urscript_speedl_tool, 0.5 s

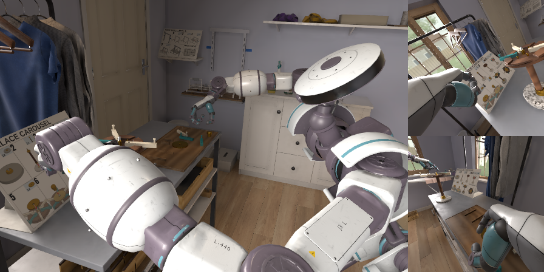R 16 521 1451, 12 84 -53, -97 -2 -25, 15, tips 24 33 133, 25 84 135, 9 54 93. L -366 404 667, -24 94 24, 65 33 -68, 0, tips 45 -96 117, 40 -136 150, 7 -49 81. Base. Camera 1469, 1 37 93, 100 -4 0

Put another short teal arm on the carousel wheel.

speedl(in_tool([-0.202, -0.032, 0.004, -0.20, 0.07, 0.32]), a=5) # right
rq_move(221) # right
set_thumb([0.000, 0.000, 0.000]) # right
set_index([0.000, 0.000, 0.000]) # right
set_middle([0.000, 0.000, 0.000]) # right
speedl(in_tool([0.000, 0.000, 0.000, 0.00, 0.00, 0.00]), a=5) # left
rq_move(255) # left
set_thumb([0.000, 0.000, 0.000]) # left
set_index([0.000, 0.000, 0.000]) # left
set_middle([0.000, 0.000, 0.000]) # left
set_base([0.000, 0.000, 0.000])
